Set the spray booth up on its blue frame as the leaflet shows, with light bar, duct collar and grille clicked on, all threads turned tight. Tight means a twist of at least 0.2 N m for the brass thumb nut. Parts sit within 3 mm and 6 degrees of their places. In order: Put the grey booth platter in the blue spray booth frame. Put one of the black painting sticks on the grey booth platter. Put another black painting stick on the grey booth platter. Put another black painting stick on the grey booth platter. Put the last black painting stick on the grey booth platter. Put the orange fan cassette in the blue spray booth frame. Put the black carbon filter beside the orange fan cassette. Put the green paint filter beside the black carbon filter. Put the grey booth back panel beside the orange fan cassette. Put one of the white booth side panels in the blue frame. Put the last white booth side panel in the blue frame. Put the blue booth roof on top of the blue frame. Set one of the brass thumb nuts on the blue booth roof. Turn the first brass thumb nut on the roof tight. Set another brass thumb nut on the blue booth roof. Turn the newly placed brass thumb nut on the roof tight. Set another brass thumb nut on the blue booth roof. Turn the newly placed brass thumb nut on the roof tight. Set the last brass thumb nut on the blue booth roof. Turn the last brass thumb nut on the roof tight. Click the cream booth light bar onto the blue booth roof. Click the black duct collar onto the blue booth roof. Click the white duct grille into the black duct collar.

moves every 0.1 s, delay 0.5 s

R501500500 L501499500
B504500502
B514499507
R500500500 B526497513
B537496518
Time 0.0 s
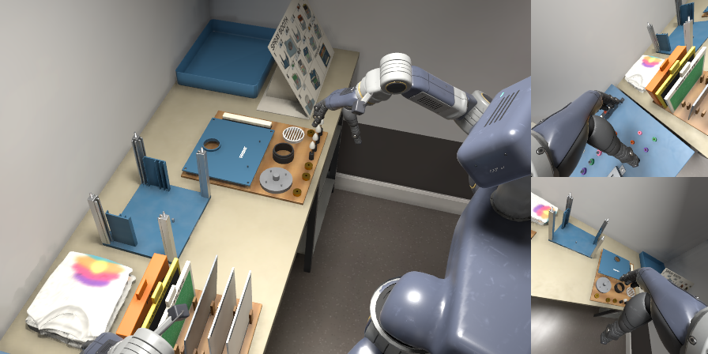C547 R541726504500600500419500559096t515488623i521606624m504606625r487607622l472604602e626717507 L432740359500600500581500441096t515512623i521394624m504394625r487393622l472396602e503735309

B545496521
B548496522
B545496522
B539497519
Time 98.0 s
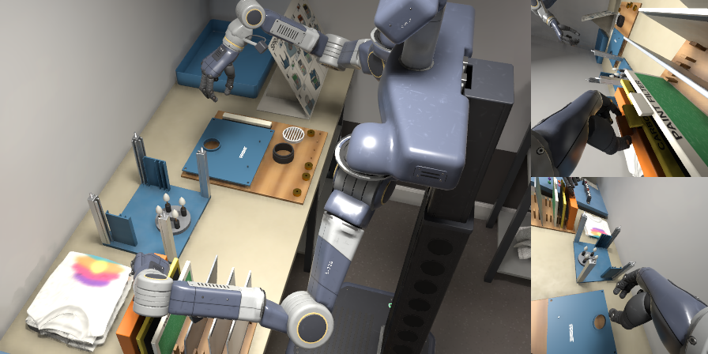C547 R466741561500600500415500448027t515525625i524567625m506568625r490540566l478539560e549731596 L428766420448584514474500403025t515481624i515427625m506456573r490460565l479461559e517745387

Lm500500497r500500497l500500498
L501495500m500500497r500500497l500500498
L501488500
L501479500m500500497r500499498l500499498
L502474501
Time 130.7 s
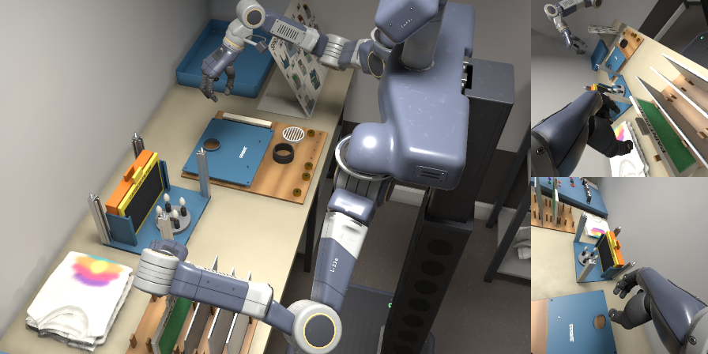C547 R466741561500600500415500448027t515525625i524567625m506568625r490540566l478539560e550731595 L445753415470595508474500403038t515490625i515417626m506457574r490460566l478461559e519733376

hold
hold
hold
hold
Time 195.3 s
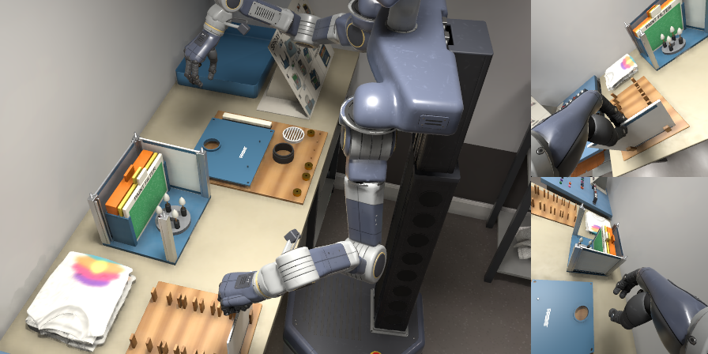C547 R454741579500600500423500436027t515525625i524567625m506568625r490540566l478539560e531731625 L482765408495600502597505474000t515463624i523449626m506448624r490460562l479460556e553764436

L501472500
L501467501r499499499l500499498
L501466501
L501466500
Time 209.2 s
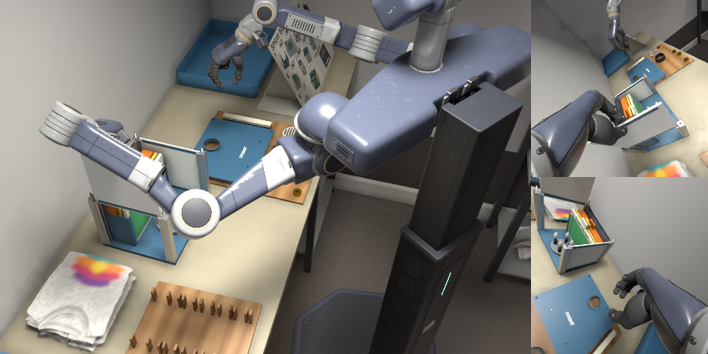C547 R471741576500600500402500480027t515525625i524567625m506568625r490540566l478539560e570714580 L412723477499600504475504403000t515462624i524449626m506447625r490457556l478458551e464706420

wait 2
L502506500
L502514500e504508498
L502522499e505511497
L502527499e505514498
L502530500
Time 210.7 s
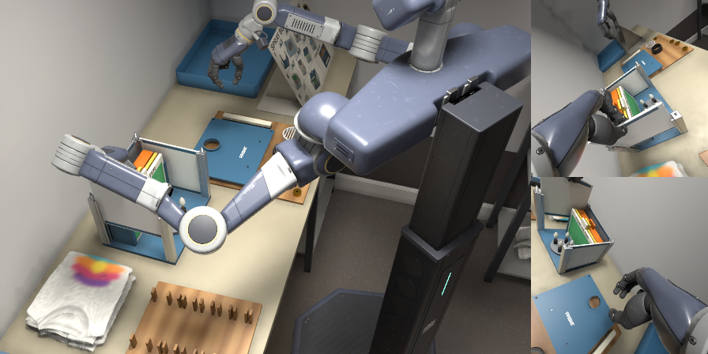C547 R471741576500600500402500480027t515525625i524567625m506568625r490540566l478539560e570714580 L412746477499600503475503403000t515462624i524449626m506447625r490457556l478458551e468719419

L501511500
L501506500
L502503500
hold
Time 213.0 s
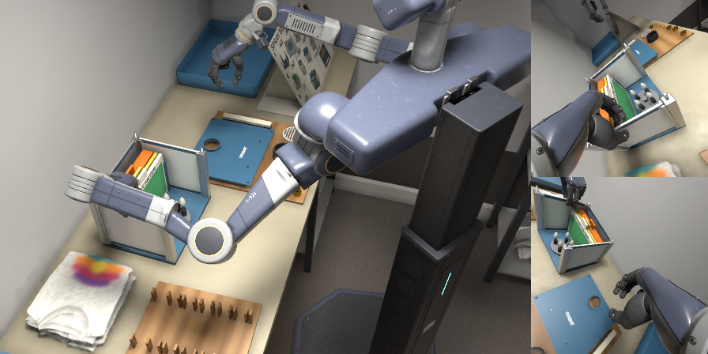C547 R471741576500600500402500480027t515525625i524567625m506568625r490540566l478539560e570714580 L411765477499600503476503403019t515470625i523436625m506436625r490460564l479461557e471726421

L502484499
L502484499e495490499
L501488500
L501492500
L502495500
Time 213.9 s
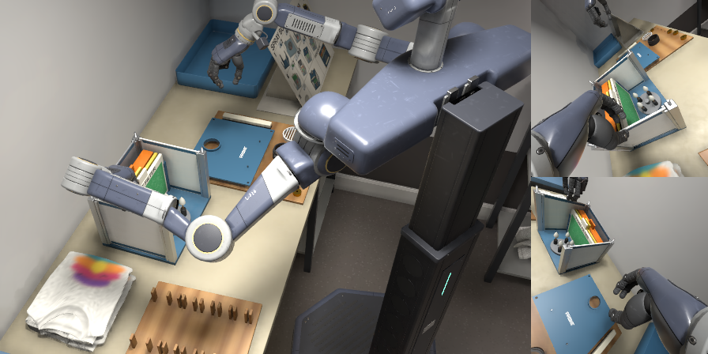C547 R471741576500600500402500480027t515525625i524567625m506568625r490540566l478539560e570714580 L412758477499600503476503403019t515470625i524436625m506436625r490460566l479461559e470723420

L501499500t500510502i500488503m500493502r500501505l500501501
Lt500524502i499475502m499479503r499499525l501503514
Lt500535499i498465498m498466501r496473550l499491537
Lt500532496i497472496m498467498r497443549l495458546
Li498483496m498478497r499442527l491439528
Lm499490498r501466506l493447504
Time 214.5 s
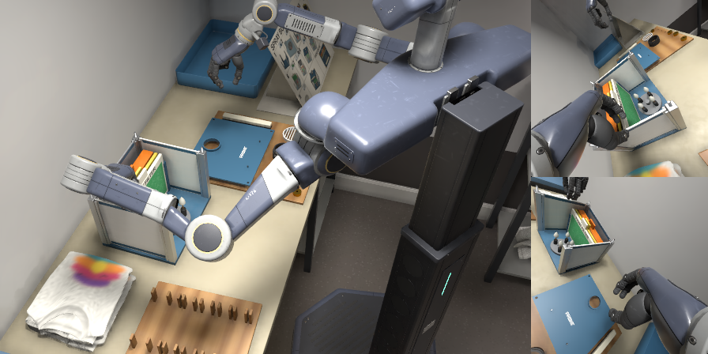C547 R471741576500600500402500480027t515525625i524567625m506568625r490540566l478539560e570714580 L412757477499600503476503403024t515473625i524432627m506435626r490460567l479461560e470723420

Li500498500r501483498l499476495
Lr500491498l501492496
Ll500495497
Ll500496498
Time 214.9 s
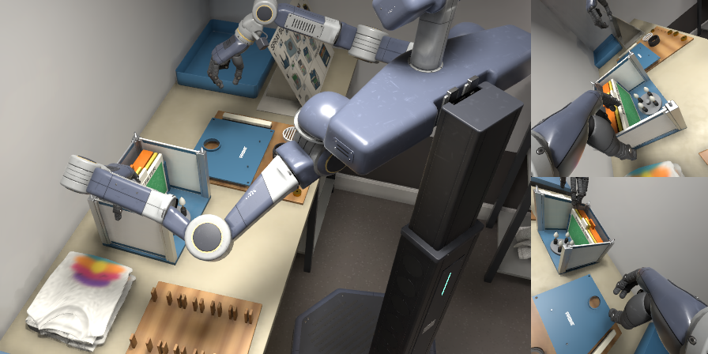C547 R471741576500600500402500480027t515525625i524567625m506568625r490540566l478539560e570714580 L411757477499600503476503403096t515510623i521396624m504397626r487411624l474424610e470723420

Ll500499500
Ll500499500
hold
hold
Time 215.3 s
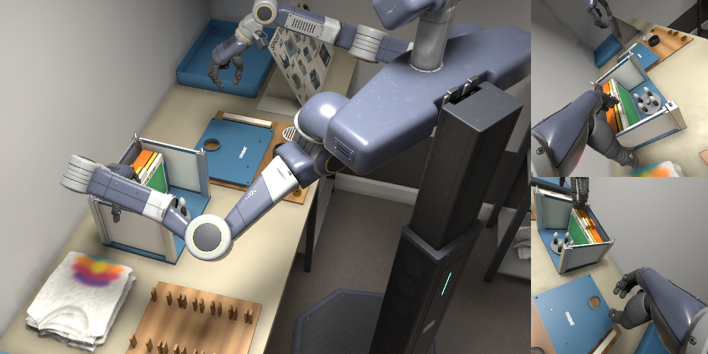C547 R471741576500600500402500480027t515525625i524567625m506568625r490540566l478539560e570714580 L411757477499600503476503403096t515512623i521394624m504394625r488394622l472398603e470723420

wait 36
R502492499500502501500t500498500i500503501m500502500 L504498507500498500500t500491502i500506501m500503500r500504500l500503502
R503483499501505503500 L507498516500495500500t500482502i500515501m500512500r500512500l500509505
R506474499502508504500i500502500 L511497526500491499500t500483501i500514501m500512500r500513500l500510505
R510469497502511505500 L514497535501487499500t500488500i500511500m500512500r500512500l500509504
R519470495502514507500 L516497542501485499500t500488500i500511500m500512500r500513500l501510502e502509504
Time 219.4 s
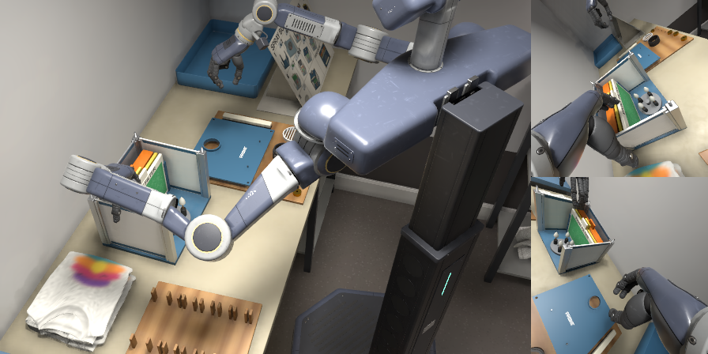C547 R471741576500600500402500480027t515525625i524567625m506568625r490540566l478539560e570714580 L411757477499600503476503403096t515512623i521394624m504394625r488393621l472396603e470723420

R529476492503515508500 L517497546501483499500t500486500i500511500m500512500r500512500l501511501e500507506
R539487489503516507500 L518498548501482500500t500486500i500511500m500512500r500512500l500513500e498508510
R544497487503516507500 L518498549501482500500i500511500m500512500r500512500l499511500e496507513
R541511487503516507500 L518499549502483499500t500498500i500505500m500510500r500505500l500505500e493504516
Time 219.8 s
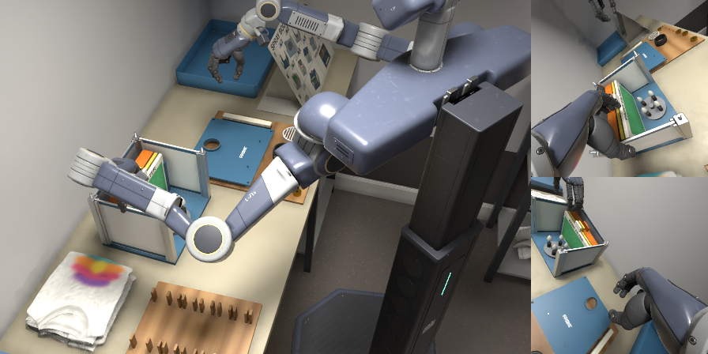C547 R472733575496600502401496490031t515524625i524570626m506570626r490540566l478539560e572712583 L414757486499600503486503401073t515495624i521409626m504405625r488406621l472406607e471727421

R533523489502516507500 L518499548502483499500t500499500i500504500m500505500r500505500l500503500
R522536493502515507500e520531493 L517499548501482499500i500502500m500500499
R512545496503515507500e516534488 L517500549501482499500t501494499i500505499m500500499
R505549497503515506500e512536483 L518500549502482499500t501498500i500502500m500501500l500501500
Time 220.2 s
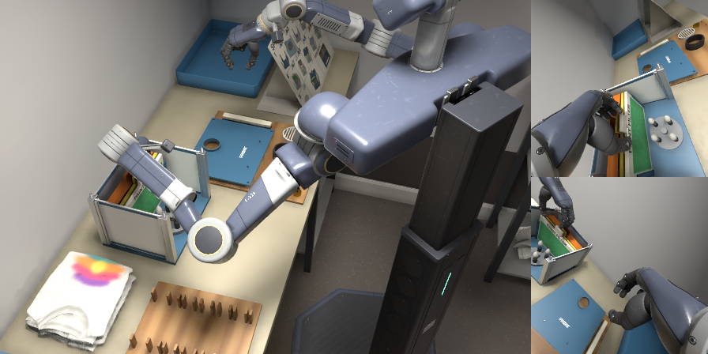C547 R485724572485598509402484513031t515523625i524570625m506570626r490540566l478539560e585716588 L422756507499600504512504401043t515480624i521423626m504420625r488421621l473421609e470729424

R503551498502514506500e511536479 L518499548502482500500t500501500i500499500
R502552499503514507500e511535477 L518500547501482500500
R502552499503514507500e510532476 L518502547501482499500
R502551499503514507500e507529474 L516507544501482499500
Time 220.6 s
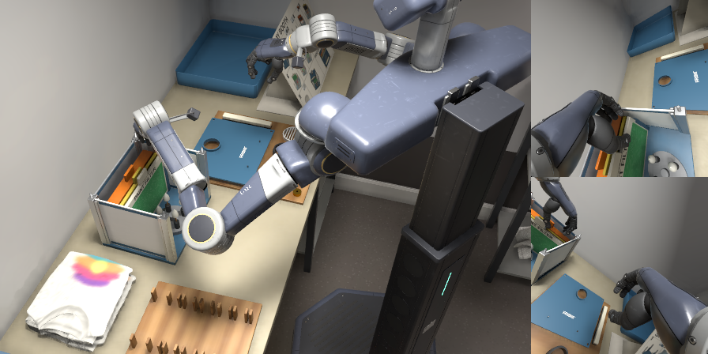C547 R497736568477596518411472535031t515523625i524570625m506570626r490540566l478539560e595730585 L429756529500600505538505408035t515478624i521429626m504427625r488428621l472425609e465729435

R501551499503514507500e505526473 L515514540502482499500
R501551498503513507500e502522474 L514522535502482499500
R501548498503513506500e498518476 L512529531501482500500
R502540498502511505500e495513481 L510536528501483500500
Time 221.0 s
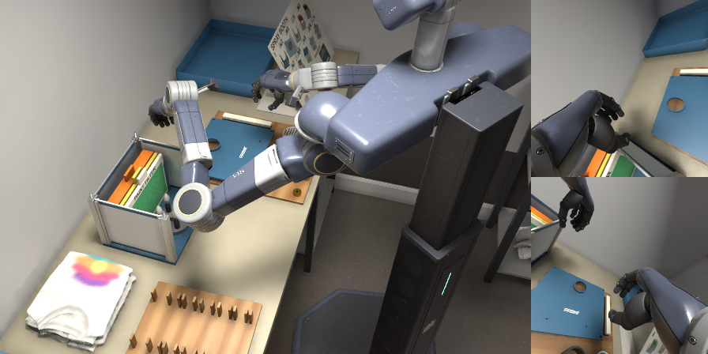C547 R497759568472592527424462552031t515523625i524570625m506570626r490540566l478539560e599746575 L436757550500600507561506421034t515477624i521429625m504428625r488428621l472426609e461728453

R502531499502508504500e495508487 L510542525501483499500
R501521500 L509543521501484499500
R501513500500502501500 L508542517501486500500
R501507500 L505536510501492500500
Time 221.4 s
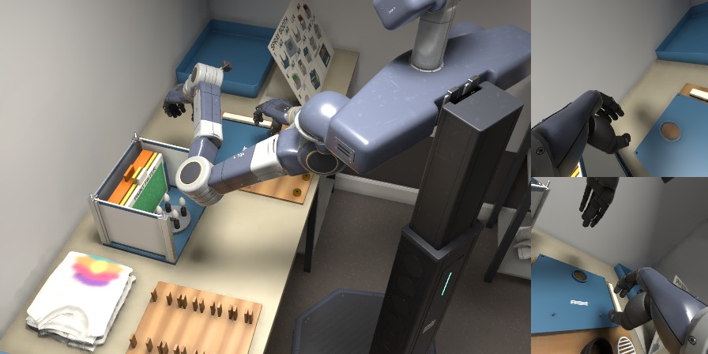C547 R497782568470588537440453565031t515523625i524570625m506570626r490540566l478539560e600756563 L442764568499600508581505441034t515478624i521429625m504428625r488428621l472426609e463730472

R501504499 L502529503501497500500
L501520499
L501512498
L501507499
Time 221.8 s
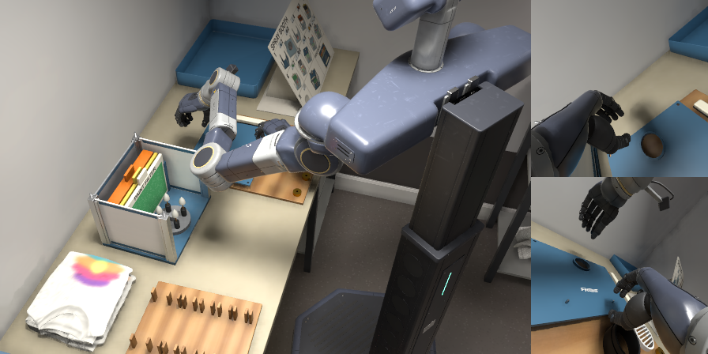C547 R497794568470586542449448569031t515523625i524570625m506570626r490540566l478539560e599758559 L446783578499600509593505463034t515478624i521429625m504428625r488428621l472426609e471736485

L501504500
hold
hold
L501499499
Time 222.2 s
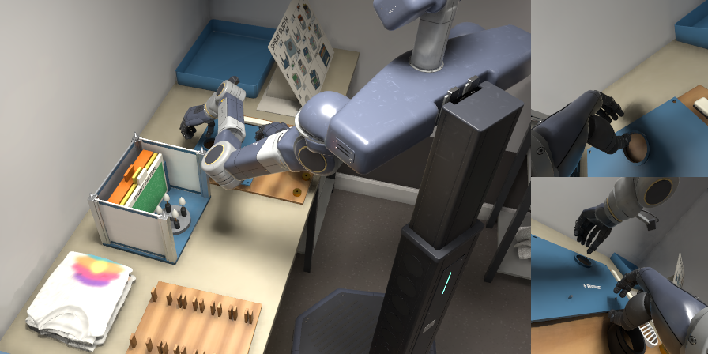C547 R497796567470586542450449570031t515523625i524570625m506570626r490540566l478539560e599759559 L447795580498600510595505468034t515478624i521429625m504428625r488428621l472426609e474739487

hold
hold
hold
hold
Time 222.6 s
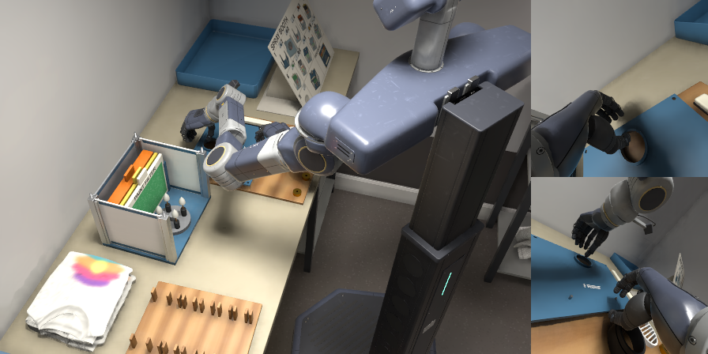C547 R497796568470586542450449570031t515523625i524570625m506570626r490540566l478539560e599759559 L447797580498600510594505468034t515478624i521429625m504428625r488428621l472426609e475739487

R500499500 L500499499
hold
L500499499
R501500499
hold
R501500499 L501500499
R500505500 L501504499
R500510500500499500500 L501509499
R499511500 L501511499e501499503
R499510501 L501511499
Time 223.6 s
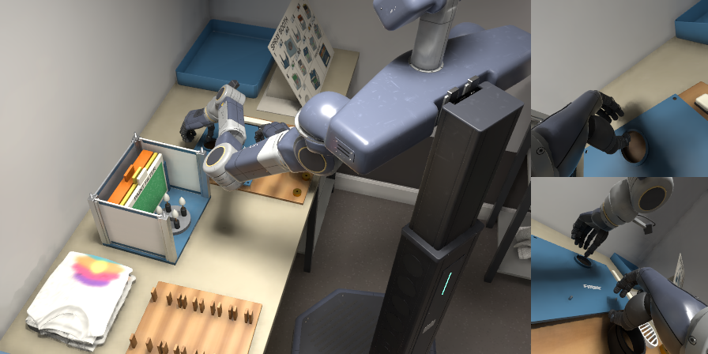C547 R497796568470586542450449570031t515523625i524570625m506570626r490540566l478539560e599759559 L446797580498600510594505468034t515478624i521429625m504428625r488428621l472426609e475739487

R500507500 L500509499
R501504499 L501507499
R501502499 L501504499
L501502500
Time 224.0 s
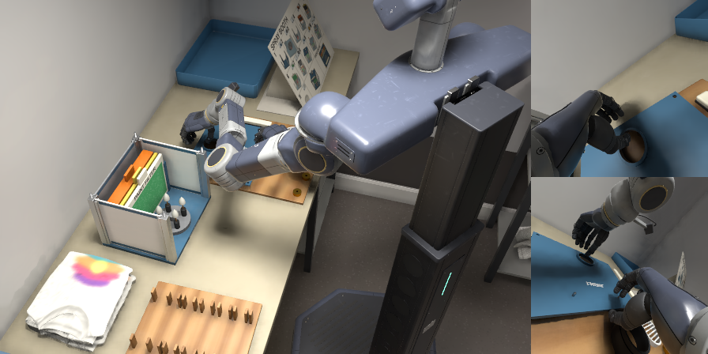C547 R497800568470586541449449569031t515523625i524570625m506570626r490540566l478539560e598759558 L446800580498600510594505467034t515478624i521429625m504428625r488428621l472426609e475740487

hold
hold
hold
Lt500495500i500505500m500505500r500505500l500505500
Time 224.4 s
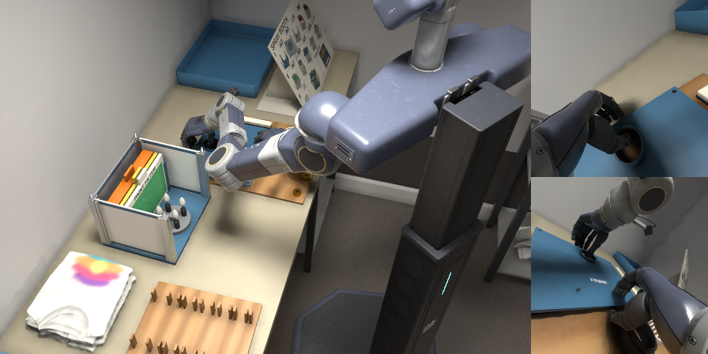C547 R496803568470586541449449569031t515523625i524570625m506570626r490540566l478539560e598759558 L446804580498600510594505468034t515478624i521429625m504428625r488428621l472426609e476740487

hold
Li500505500m500505500r500505500l500505500
Lt500496500i500505500m500505500r500505500l500505500
Lt500496500i500505500m500505500r500505500l500505500
Lt500496500i500505500m500505500r500505500l500505500
Lt500501500i500501500m500501500r500506500l500506500
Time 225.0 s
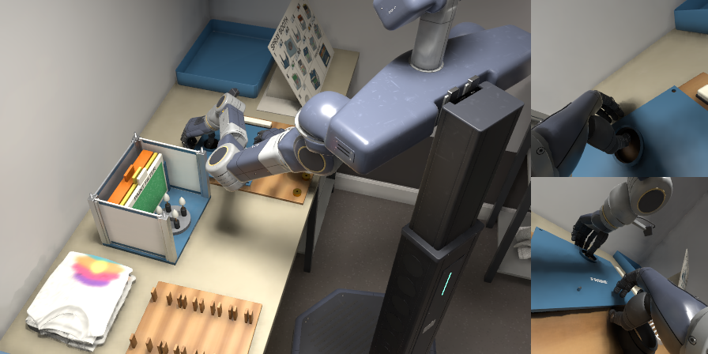C547 R496803568470586541449449569031t515523625i524570625m506570626r490540566l478539560e598759558 L446804580498600510594505468029t515476624i521431625m504431625r488431622l472429609e476740488

R501499500 Lt500494498i500503499m500501499r500501500
Lt501486496i500506498m500502499r500502499
Lt502481494i500508497m500504498r500503499
Lt502483495r500503499
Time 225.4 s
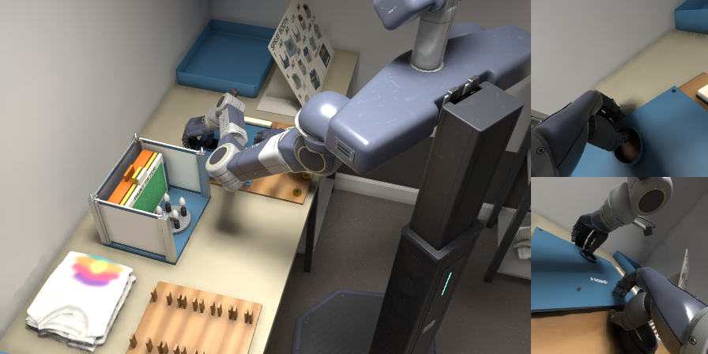C547 R496803568470586541449449569031t515523625i524570625m506570626r490540566l478539560e598759558 L446804580498599510594505468020t515471624i521436626m504436625r488437622l472435609e476740488

Li499509497m500505498
hold
hold
R497500501 Lt501483495m501504499
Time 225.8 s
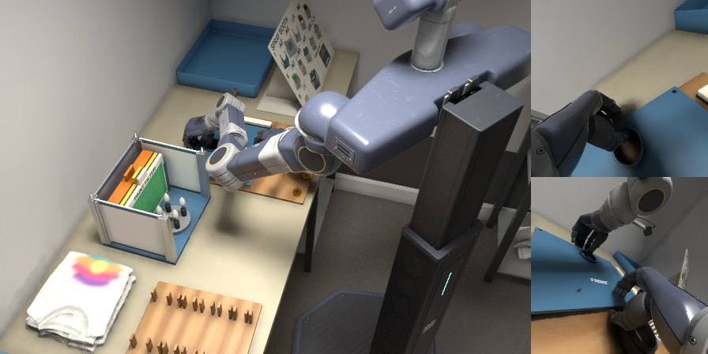C547 R496802568470586541449449569031t515523625i524570625m506570626r490540566l478539560e598759558 L446804580498600510594505467017t515470624i521438625m504438625r487438622l472440609e476740488

R494500502
R494500501
R496500501t501501500 L501498499
R498495501 L502493499
R500489500t504504500 L502487500
R500482500501500501500e499497506 L502481500
R501476499t504506499e499495507 L502476499
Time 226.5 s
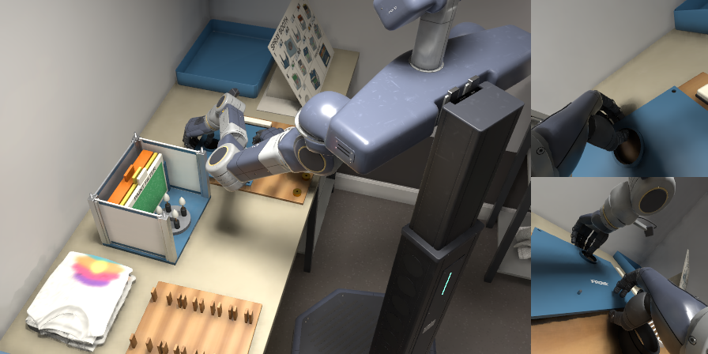C547 R494802568470586541449449569032t513522625i524570625m506570626r490540566l478539560e596758558 L446804580498600510594505467017t515470624i520438625m504438625r487438622l472440609e476740488

R501467499t504507499e499495507 L502468499
R500460500t505507499e498494508 L503460500
R500456500t505507499e495493509 L503456499
R500453500e493491510 L502455500
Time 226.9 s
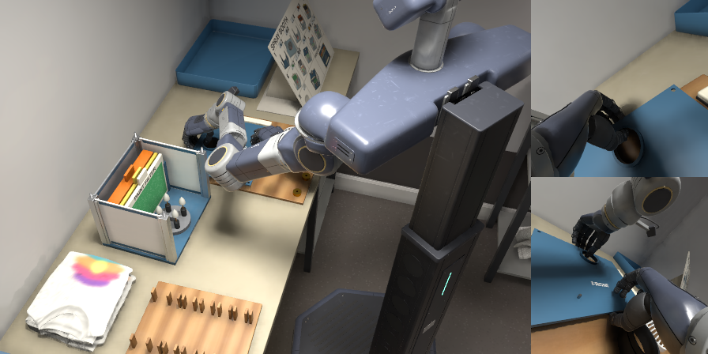C547 R494800569470586541449449569034t513520625i524570625m506570626r490540566l478539560e596758559 L446801580498600510594505467017t515469624i520437625m504437625r487438622l472440609e475740487

R501453499t504508499e490490510 L502454500
R501454499e488489510 L503454499
R500455499e487488509 L503455499
R500457499e486487508 L502458500
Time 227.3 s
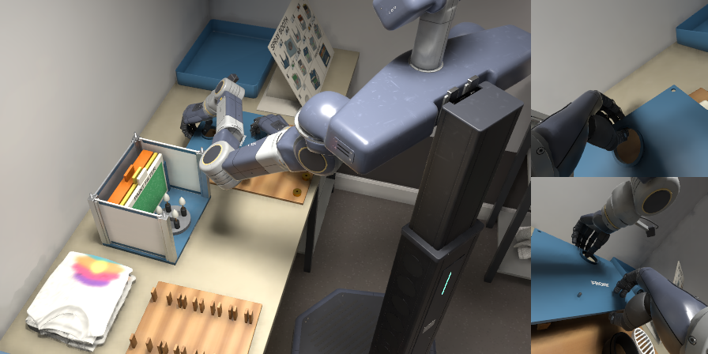C547 R494785569470586542449448569033t514521625i524570625m506570626r490540566l478539560e595755562 L446786580498599510594505468017t515469624i520437625m504437625r487437622l472440609e471735486

R501464499t503506499e487488507 L503465500
R501472499 L503473500
R501480500 L502480500t501485495m500506497r501505498
R500486500 L502487499
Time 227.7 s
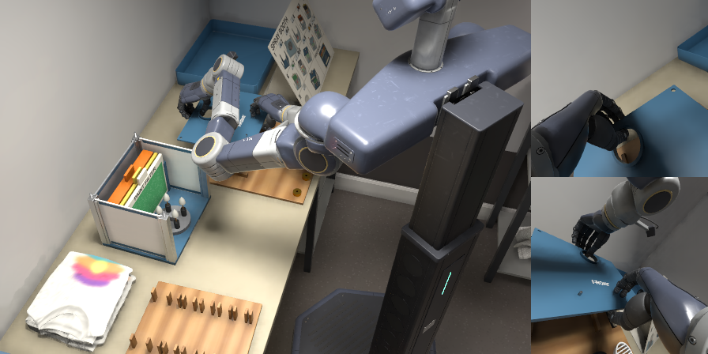C547 R494766569470586542449448569031t515524624i524570625m506570626r490540566l478539560e591751566 L446767580498599510594505467017t515469624i520437625m504437625r487437622l472440609e467728488

R501491499t502504499 L502492499
R501494499 L502495499
Rt502503500
L502498500
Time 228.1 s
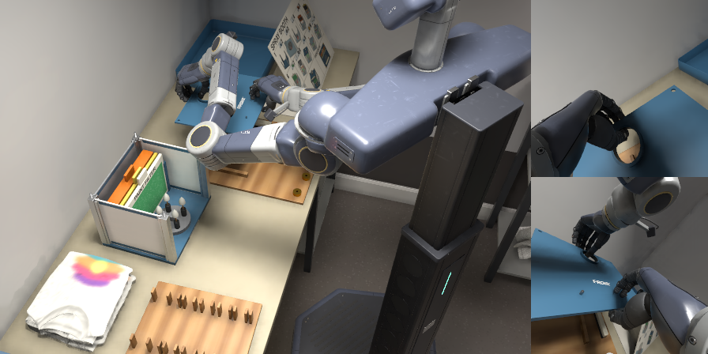C547 R494752569469586542449448569029t516525624i524570625m506570626r490540566l478539560e586747569 L446753580498599510594505467017t515469624i520437625m504437625r487437622l472440609e466722489

R501498500t501503500
Rt501503500
hold
hold
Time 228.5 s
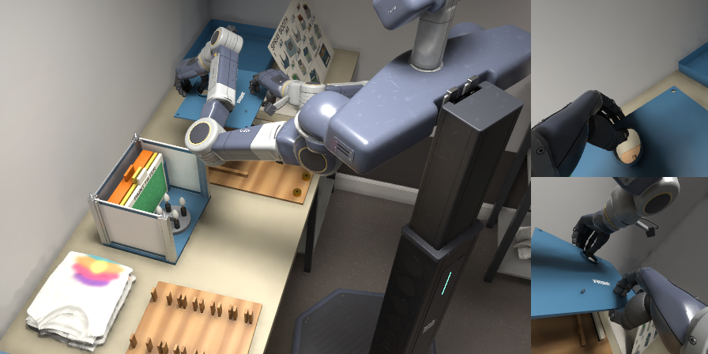C547 R494749569469586542449448569029t516525624i524570625m506570626r490540566l478539560e585746569 L446750580498599510594505467017t515469624i520437625m504437625r488438622l472440609e465722490

B499502500
B494509500
Rt502503499 B487518499
B481527499
L500497493 B476535499
B471541499
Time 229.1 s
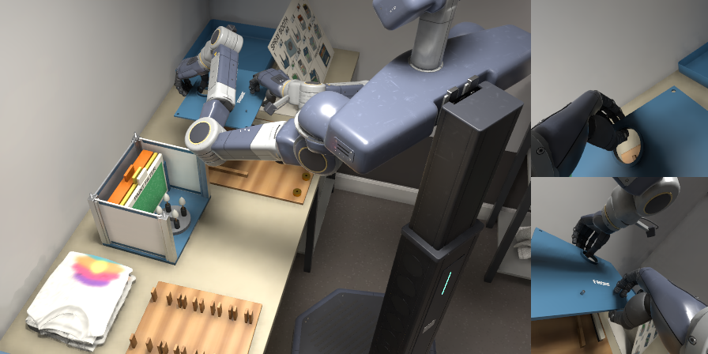C547 R494749569469586542449448569030t515524625i524570625m506570626r490540566l478539560e585746569 L446750580498600510594505467017t515469624i520437625m504437625r488438622l472440609e465721490

B467547498
B465551498
Rt501503499 B464552498
B463552498
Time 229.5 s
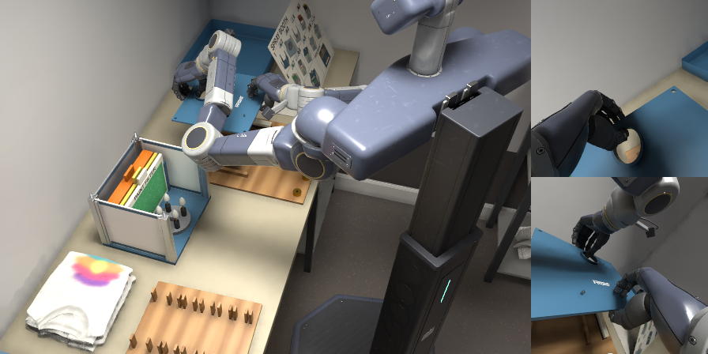C547 R491749559469586542449448569030t515524624i524570625m506570626r490540566l478539560e581746556 L443750570498600509594505467017t515469624i520437625m504437625r488438622l472440609e461722477

B464551498
B466549498
Rt502503500 B470544498
B474538498
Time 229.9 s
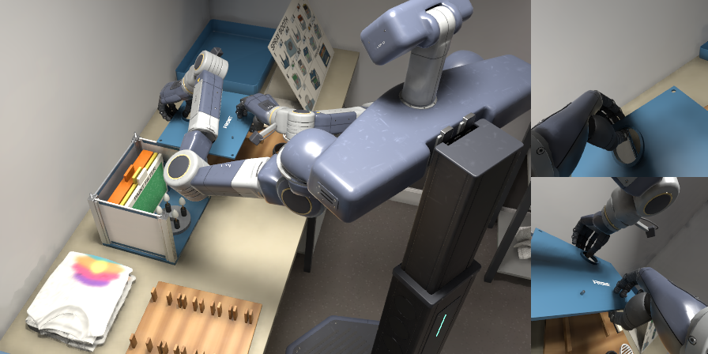C547 R483749534470585542450448569031t515524624i524570625m506570626r490540566l478539560e573746530 L435750546498600510594505467017t515469624i520437625m504437625r488438622l472440609e453722452

B479530499
B484522500
Lt502485496m500505499r500504498 B491513500
hold
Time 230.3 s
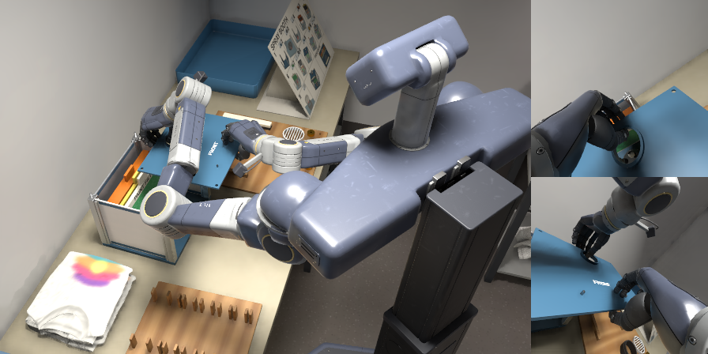C547 R475749508470585542450448569031t515524624i524570625m506570626r490540566l478539560e566746505 L427750520499599510594505466017t515469624i520437625m504437625r488438622l472440609e444722428

hold
hold
hold
Rt501504500
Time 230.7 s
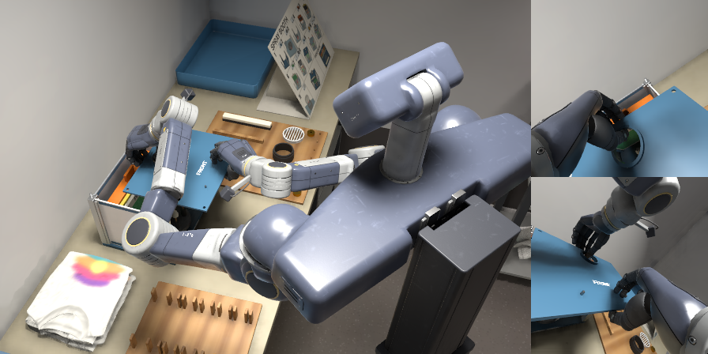C547 R470749495470585543450448569031t515523624i524570625m506570626r490540566l478539560e562746494 L422750507499599510594505466017t515469624i520437625m504437625r488438622l472440609e440721417

hold
hold
hold
hold
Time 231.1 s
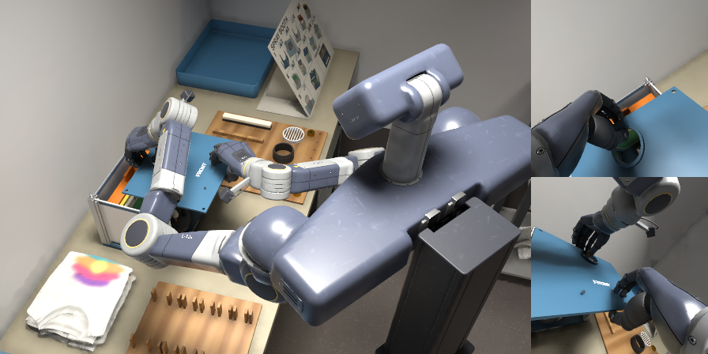C547 R470749496470586542450448570031t515523624i524570625m506570626r490540566l478539560e562746494 L423750508498600510594505466017t515469624i520437625m504437626r488438621l472440609e440721417

R501499500t502503500
R500499499 L500499499
R494500500 L494500500
R489501502 L489500502
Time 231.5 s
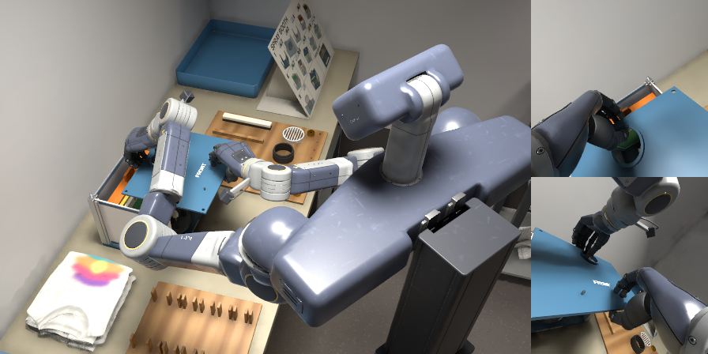C547 R470749494470585542450448569030t515524625i524570625m506570626r490540566l478539560e562746493 L422750507498599510594505466017t515469624i520437625m504437626r487438621l472440609e440722416

R486502503t502504499 L486500504t501485495r500503499
R485502504500500501500 L486501504
R485502504 L486501503
R486501503t502503499 L486500503501500501500
